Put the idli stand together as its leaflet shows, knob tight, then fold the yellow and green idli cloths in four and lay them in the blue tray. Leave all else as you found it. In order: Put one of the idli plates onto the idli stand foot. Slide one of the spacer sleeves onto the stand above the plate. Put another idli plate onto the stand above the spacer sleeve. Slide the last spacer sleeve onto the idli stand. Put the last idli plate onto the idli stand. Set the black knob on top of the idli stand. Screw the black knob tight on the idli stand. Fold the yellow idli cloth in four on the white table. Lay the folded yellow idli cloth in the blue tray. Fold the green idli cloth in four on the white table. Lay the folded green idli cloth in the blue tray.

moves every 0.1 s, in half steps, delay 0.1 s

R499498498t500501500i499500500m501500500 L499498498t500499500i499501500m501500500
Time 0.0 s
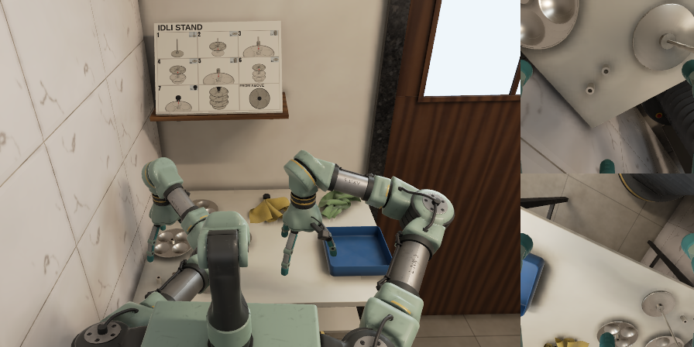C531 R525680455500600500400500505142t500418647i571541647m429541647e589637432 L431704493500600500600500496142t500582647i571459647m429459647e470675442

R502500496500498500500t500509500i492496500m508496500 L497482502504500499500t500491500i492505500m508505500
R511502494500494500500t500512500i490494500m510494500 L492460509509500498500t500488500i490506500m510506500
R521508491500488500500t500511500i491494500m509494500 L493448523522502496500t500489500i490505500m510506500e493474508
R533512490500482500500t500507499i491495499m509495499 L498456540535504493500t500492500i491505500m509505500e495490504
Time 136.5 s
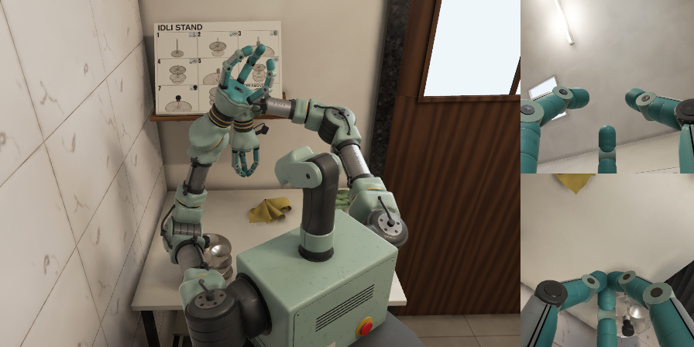C531 R487666535501600500526500403000t500492647i505504647m493504647e555624523 L501559467554417484506485599040t500528646i524486647m476486646e449674463

R493410475 L495498496520464523500e437464477
R497444482i496498497 L482508499518464524500
Rm504497497 L470514500517466525500
R499490496 L463522501517466525500
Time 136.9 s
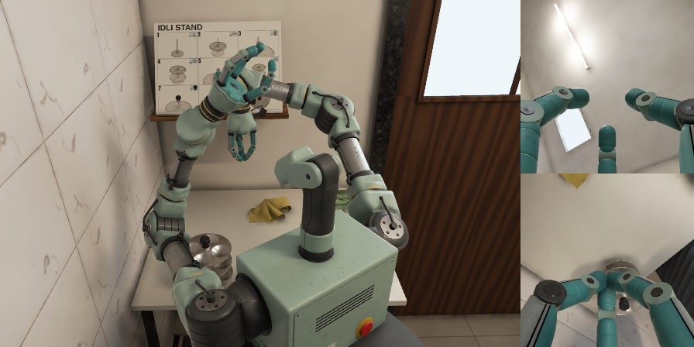C531 R486652531500600500524500403000t500492647i506504647m493504647e552613517 L501560467567427488489474596040t500528646i524486647m476486646e439667460

L460524500517468525500
L464520500514470522500
L472516499512478519500
L483508498509486511500
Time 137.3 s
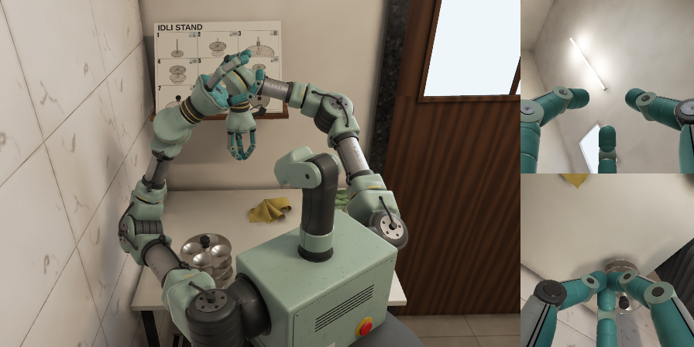C531 R485651531501600500524500403000t500492647i506504646m493503646e551613517 L494564468578437495476463590040t500528646i524486647m476486646e426664453

hold
hold
hold
hold
hold
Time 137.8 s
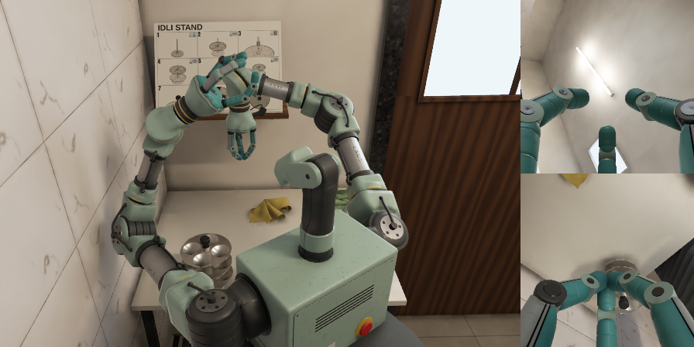C531 R486651531501600500524500403000t500492647i506504646m493503646e551613517 L493565469580440497474460588040t500528646i524486647m476486646e423663450

hold
hold
L504498495
L505498496
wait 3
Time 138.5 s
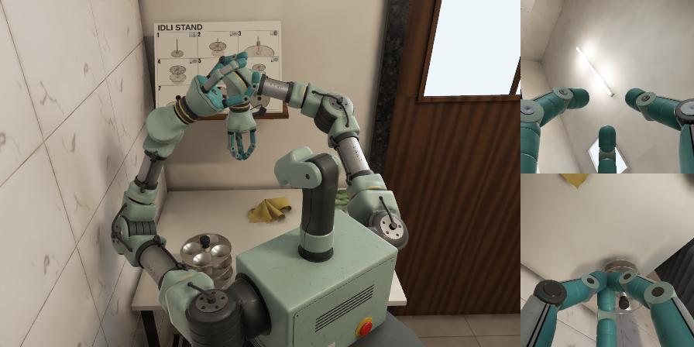C531 R485651531501600500524500403000t500492647i506504646m493503646e551613517 L493565469580440497474460588040t500528646i524486647m476486646e423662450

R507524502m503498498
R513552510t500499499i500501499m500500499
R520588520500498500500t500490500i509506500m492505500
R523610527t500484500i515509500m486508500e526584543
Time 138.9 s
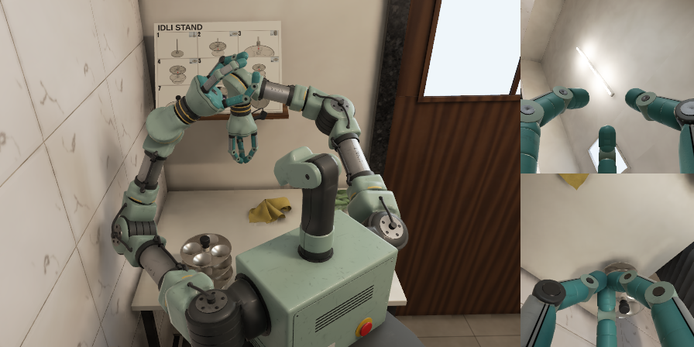C531 R486656532501600500524500403001t500491646i506504646m492504646e553615518 L493565468580440496474460588040t500528646i524486647m476486646e423662450

R526622531500496500500t500486500i514508501
R526626531t500492500m492505501
R519626528500496500500
R509628528500496500500
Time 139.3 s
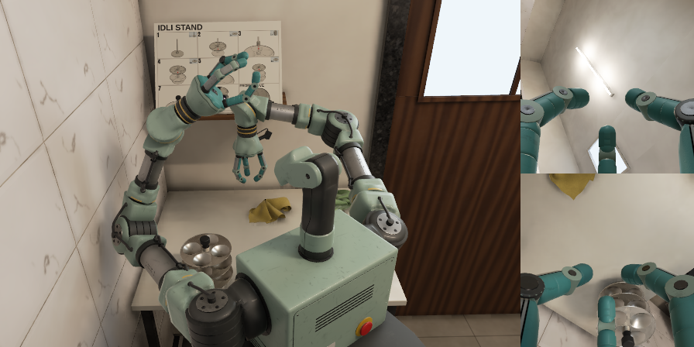C531 R490676538501600500526500403032t500475646i520513647m479511646e558628525 L493565469580440497474460588040t500528646i524486647m476486646e423663450

R493626530
R478624534500496500500t500501500i500499500m501500500
R460618536501496502500
R445614537501496502500
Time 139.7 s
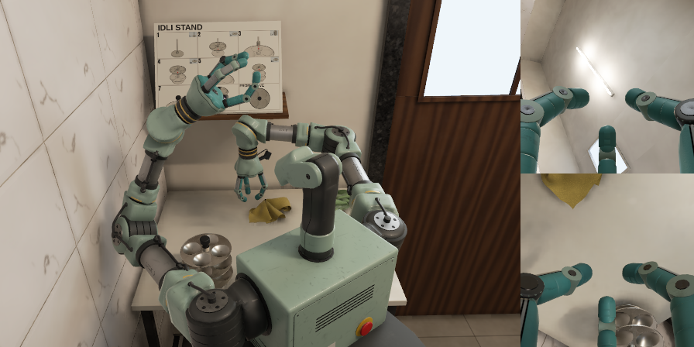C531 R489698544501600499528499404033t500475646i521513647m479512647e558642529 L493565469580440497474460588040t500528646i524486647m476486646e423662450

R436610539501496502500
R441604545501496502500
R469594561501496502500
R506578576501494502500
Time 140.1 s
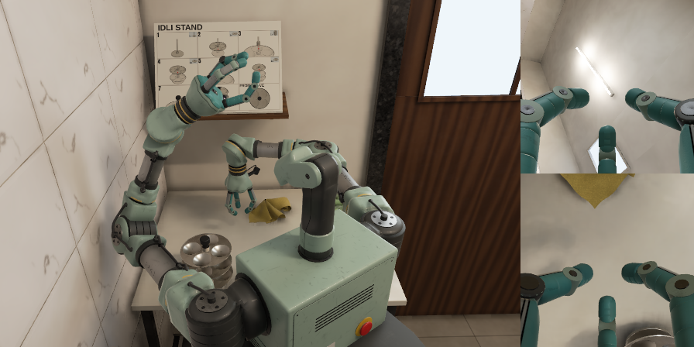C531 R479716551500600499530499405032t500476646i521512647m479512647e547654528 L493565469580440497474460588040t500528646i524486647m476486646e423662450

R552550584
R581524579503496500500
R585504566
R571496547503498500500
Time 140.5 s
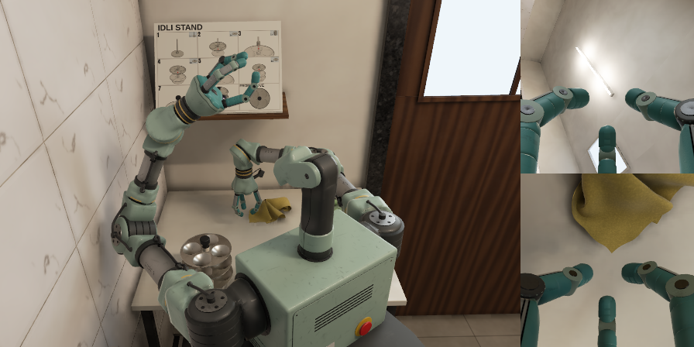C531 R487725564500600499533499406032t500476646i521512647m479512647e546660528 L493565469580440497474460588040t500528646i524486647m476486646e423662450

R543494527
R521494511500498500500
R506496501
hold
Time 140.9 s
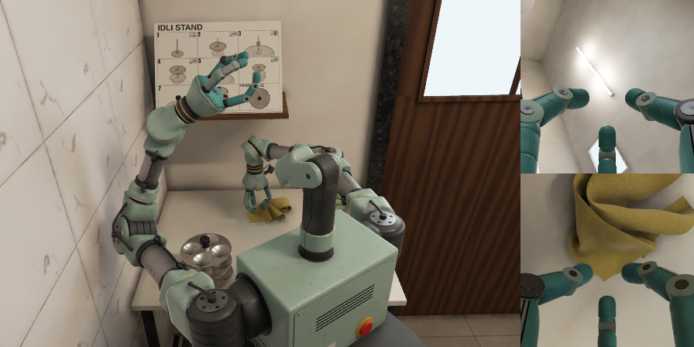C531 R494725570500600500534500406032t500476646i521512647m479512647e552659529 L493565469580440497474460588040t500528646i524486647m476486646e423662450

hold
hold
R500512497500502500500t500499500i501500500m499501500
R500528497500504500500
R500544497500506500500
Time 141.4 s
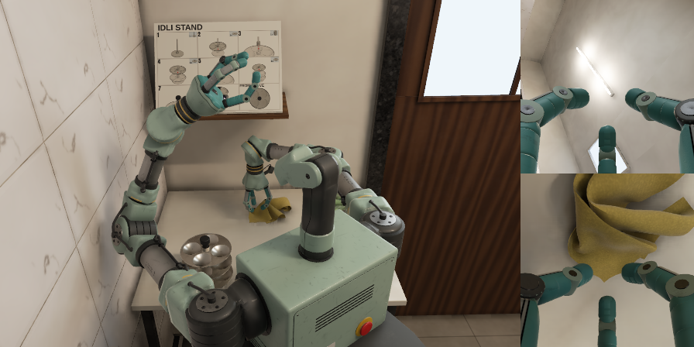C531 R494726570500600500534500406033t500475646i521512647m479512647e552659529 L493565469580440497474460588040t500528646i524486647m476486646e423662450

R498548497500506500500
R499546498502506499500
R499538498
R500524497503504500500
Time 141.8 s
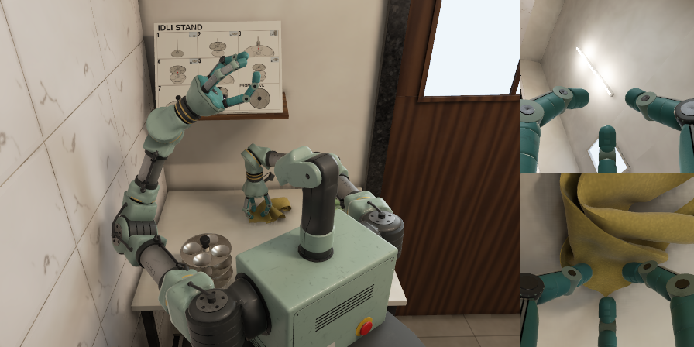C531 R494734570500600499530499405034t500475646i522512647m479513647e550664528 L493565469580440497474460588040t500528646i524486647m476486646e423662450

R500510497501502502500
hold
hold
hold
